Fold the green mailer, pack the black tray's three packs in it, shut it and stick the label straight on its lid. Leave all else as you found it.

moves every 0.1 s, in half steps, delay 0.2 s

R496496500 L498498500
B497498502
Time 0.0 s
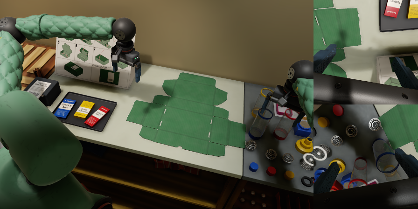C545 R627679412500600500416500555110e618642287 L478676466500600500416500555110e355641489

R498496498 L496498498 B490491509
B480483517
B471475525
R498494492 B463468532
B457462537
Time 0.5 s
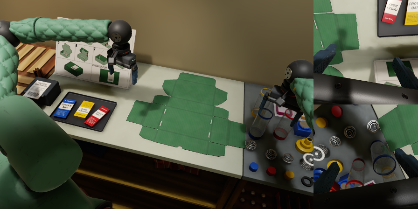C545 R623679412500600500414500551110e620642285 L471676459500600500414500551110e348641476

B455460539
B453458541
B455460540
B457462538
B463468532
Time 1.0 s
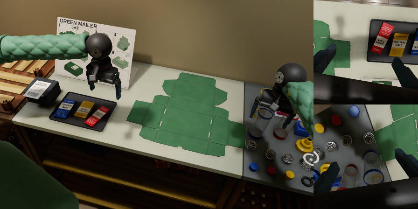C545 R614679408500600500408500539110e627642283 L457676434500600500408500539110e335641440

B470474525
B479482518
B489491509
hold
hold
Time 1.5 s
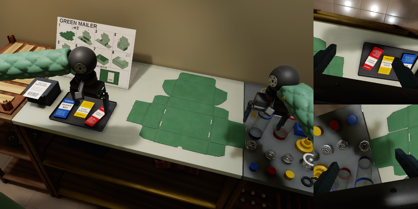C545 R608679404500600500404500530110e633642282 L449676415500600500404500530110e325641405

hold
hold
hold
hold
L498498500
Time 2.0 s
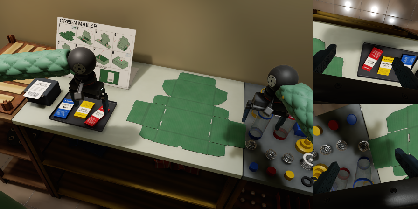C545 R608679404500600500404500529110e633642281 L449676415500600500404500529110e325641404

hold
hold
R496498504500500500460 L504500504500500500460
R483508531500500500460 L535510533500500500460
R470520561500498500460 L571522565500498500460
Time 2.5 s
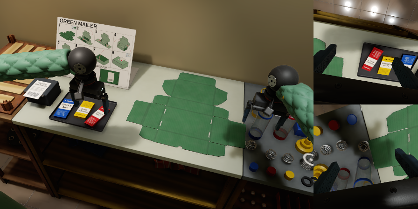C545 R608679404500600500404500529110e633642281 L449676415500600500404500529110e325641404

R465526579500498500460 L587530583500498500460e596508546
R465526579500500500460 L589530583500498500460e598508542
R463522573502500498460 L587526579502500498460e596514538
R461520574502498498468 L587526579502500498460e604520538
R463520575 L587526581502498498467e607518534
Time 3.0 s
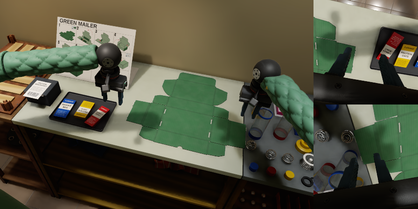C545 R600686422499600499404500529021e629640297 L469683434499600499404499528044e343642412

R465524575 L587528581e609520530
R465526577502498500500 L591528583e613522526
R465526577 L589528583e617524522
R465524575 L587526581502498500500e623526517
R465526571 L585526579e623528511
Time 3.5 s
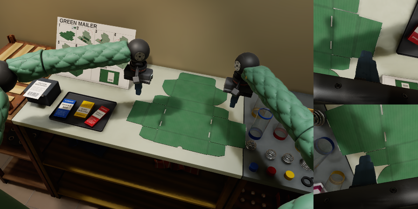C545 R591693443500600500404500527000e620640317 L494691456500600499404500528000e369645420

R468538563500498500500 L585534577504498498500e624534507
R474556553 L579548571e622542503
R485572531502498498500 L554576550502498498500e588554503
R492576510 L527596525e550562504
R496546500 L506566508
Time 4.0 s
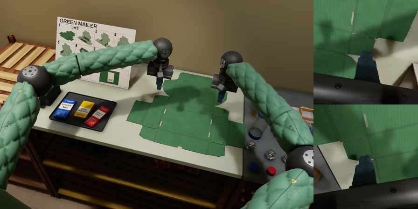C545 R584706461500600499404500526000e609644335 L516703477500600499404500526000e399651423

L498520500
R496492496
hold
hold
hold
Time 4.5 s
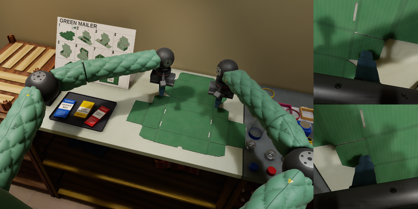C545 R583714461500600500403500526000e609648336 L518714478500600500403500526000e403658423

hold
R496494498
hold
hold
hold
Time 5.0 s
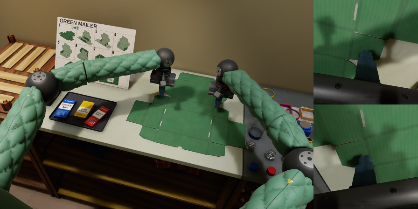C545 R583714461500600500403500526000e609649336 L518714479500600500403500526000e403658423

hold
R510522492 L510524494
R518546487 L520546489
R516546489 L516546491
R504528496 L504528496
R498512498500500500500e489514518 L496514498
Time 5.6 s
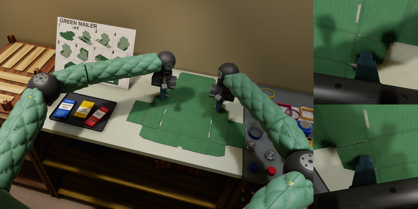C545 R585719460501600500403500526000e611651335 L520720478500600500403500526000e405661424

R492510498 L492512496
R478510499 L476512497
R462510499 L460514498
R458510502 L456514500e476514503
R462510501 L462514501e486512503
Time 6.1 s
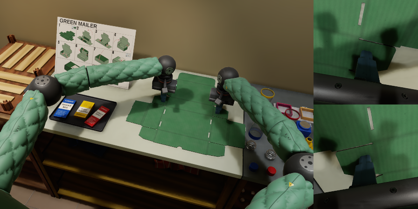C545 R585723460500600500403500526000e611652336 L520723477501600500403500526000e404663424

R474510499 L476514501e496514500
Le506514500
hold
L492512500
R492506500 L492508500
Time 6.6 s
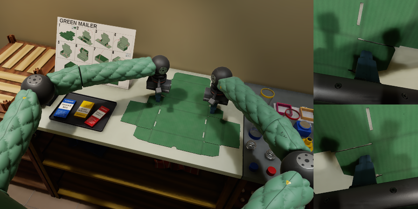C545 R579723460501600500403501526000e609652337 L514723477501600500403501526000e398663424

R492486500 L492488500
R498466498500498502500 L488468500
R530466489500490502500 L464468505500510500500
R563482478502482500500 L438480510502518500500
R579498475502478500500e515516483 L427496517502522500500e456508504
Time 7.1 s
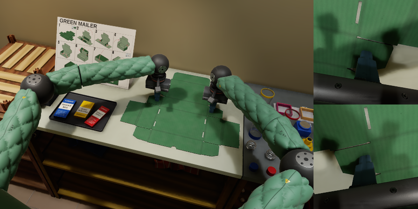C545 R578721461500600499403500525000e609651337 L512721478500600500403500526000e397662424

R573504479500478500500 L435504518500522500500e466510501
R548516488500486500500 L456518514498514500500
R514526495 L484530503
R490520502 L506520496
R480502503502500498500 L514504493504500500500
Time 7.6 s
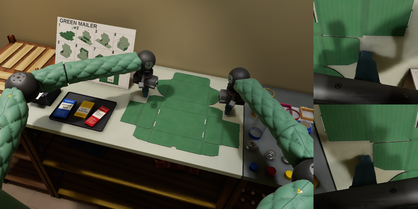C545 R596721455500600500400500509000e615652330 L498721482500600500409500542000e384662424

R482492503518500497500 L514494493518500491500
R492484500538502497500 L506486496533498483500
R490478498548510498500 L506480494543490476500e452494496
R486474499552518502500 L508474494543482472500
R484468503550524506500 L512468494541478468500
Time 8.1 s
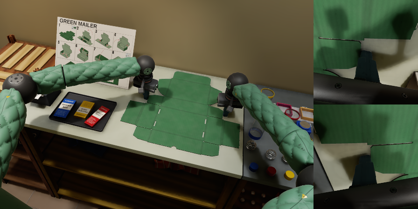C545 R595722456502598518401501510000e621654320 L499723481507598517408500540000e376661424

R478462505546524510500 L518464491535478469500
R468456507531514519500e513510475 L526458491517484469500
R462456507515504523500e502506498 L532456491501494472500
R472472507507500516500 L522472493497500482500
R488490502
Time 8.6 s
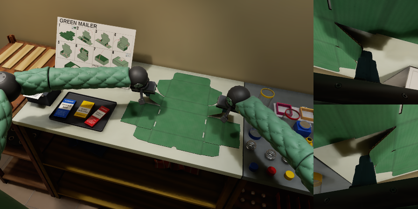C545 R591714457502586551404487525000e628655308 L503714480524586545404513525000e367660422

L500494498
hold
hold
hold
R496494498 L496496498
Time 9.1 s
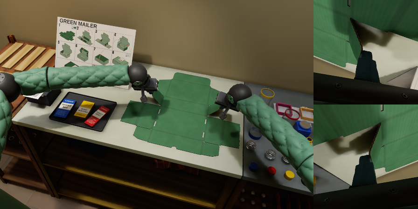C545 R588711458496585553405480525000e628655307 L506711479530585544405521525000e367660422

R496494496 L496494496
R496494496
hold
hold
R468480507494498512500 L528482491490502492500e528506505
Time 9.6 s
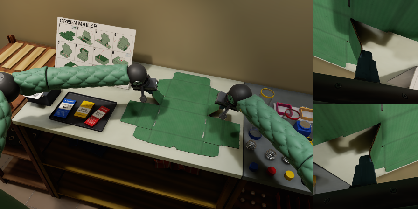C545 R587711457496585553405480525000e628655307 L506711479530585544405521525000e366660422

R437470514487496523500 L557472482477504487500e548512508
R421484519473490523500 L573484477464508493500e583524513
R419506519457486520500 L575508477452514504500e611536514
R425532519447482518500 L569532479444518510500e629546511
R439548514447482516500 L557548482446518512500e628552505
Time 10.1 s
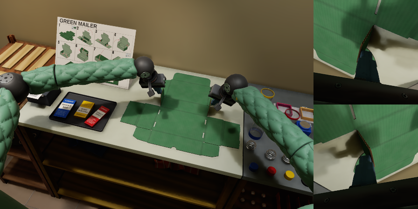C545 R573708461479592535408470524000e621654321 L520708475535592520408530524000e380663424

R456556508466488509500 L540556486466512507500
R472550503488496502500 L522550489
R486526497 L508526492500500500500
R494502496 L500504494
R498492498 L498492498
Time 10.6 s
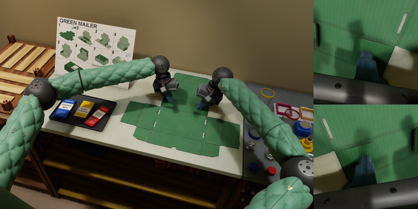C545 R563721464470595507408469524000e612659336 L530721472530595492408531524000e397671425

R504480500 L492480502
R516452497500500496500 L482454505502500504500
R528428491498500492500e490468506 L468430507502500508500e508464496
R541414484497500486500 L452414508502500512500e500452496
R553420476495500484500 L436418508505500516500e494454496
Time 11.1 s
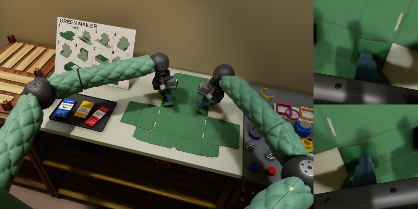C545 R565715463472596507407471524000e612657336 L528715473528596493407529524000e396669425

R560452450495496486500 L420452489505504514500e462476497
R563484424497492486500 L405484466504508512500e432490499
R550506406498490488500 L406508442504508512500e422500497
R534516395498490488500 L415516425502510512500e426506495
R514524391498492488500 L431526415502510512500e446510496
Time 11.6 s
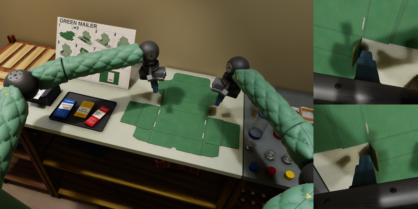C545 R582703447485599504403485520000e620647321 L505703467515599497406515529000e379657423

R502532390498492488500 L440534406502510512500e454512496
R494536392498490490500 L448538402502510510500e460514496
R492538392498490490500 L450540402502510510500e464514495
R492536394496490490500 L452538404502508510500e468512495
R492532400496492490500 L455534410502508510500e478512497
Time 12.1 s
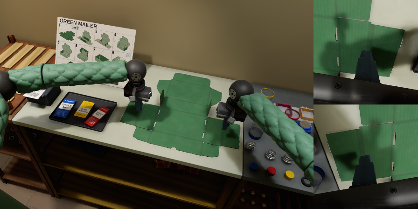C545 R583712418495600502401495512000e631650298 L490712443505600499408505538000e362658421

R494520438498496494500 L470522441
hold
R496498500
hold
R498496498
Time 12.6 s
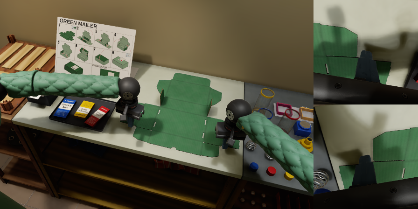C545 R582717405500600500400500508000e634652289 L484717431501600500409500541000e357659420

hold
L498496496
R498496498 L500496496
hold
hold
